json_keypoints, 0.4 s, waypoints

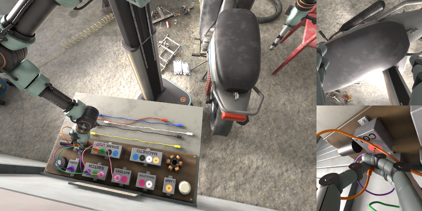R 48 -637 81, -27 -59 -76, 96 -9 -26, 0, tips 0 -6 143, 12 -3 143, -12 13 147. L 502 325 221, 0 0 -100, 0 -100 0, 126, tips 0 75 145, 12 -74 147, -12 -74 147. Base. Camera 501 -447 844, -32 24 -91, 76 64 -10
{"right": {"points": [80.6, -566.3, 173.0, 38.9, -635.7, 83.9, 58.1, -637.6, 78.6], "thumb": [0.0, -6.0, 142.8], "index": [11.5, -2.8, 143.2], "middle": [-11.5, 13.3, 146.7]}, "left": {"points": [502.1, 325.5, 340.7, 501.8, 252.4, 220.8, 501.9, 398.5, 220.7], "thumb": [0.0, 75.1, 145.4], "index": [11.5, -74.1, 146.5], "middle": [-11.5, -74.1, 146.5]}, "base": [0.0, 0.0, 0.000]}

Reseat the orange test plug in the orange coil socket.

{"right": {"points": [70.4, -554.6, 171.2, 28.7, -624.0, 82.1, 47.9, -625.9, 76.8], "thumb": [0.0, 16.3, 128.8], "index": [11.5, -17.5, 134.5], "middle": [-11.5, -9.3, 136.3]}, "left": {"points": [502.1, 325.6, 340.8, 501.7, 252.5, 220.9, 501.8, 398.6, 220.8]}}
